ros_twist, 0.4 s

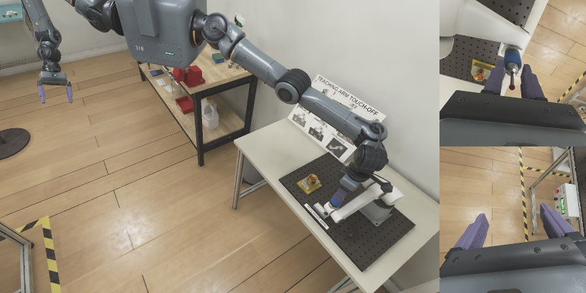R 276 -445 1090, 61 34 -72, 76 -51 40, 94. L 328 815 1021, 0 0 -100, 86 -52 0, 33. Base. Camera 886 517 1752, -65 -19 -74, -31 95 2

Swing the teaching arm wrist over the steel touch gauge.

right_twist: {linear: {x: 0.000, y: 0.000, z: 0.000}, angular: {x: 0.00, y: 0.00, z: 0.00}}
right_gripper: {position: 0.094}
left_twist: {linear: {x: -0.003, y: -0.003, z: 0.004}, angular: {x: -0.04, y: -0.10, z: 1.17}}
left_gripper: {position: 0.048}
cmd_vel: {linear: {x: 0.000, y: 0.000}, angular: {z: 0.000}}
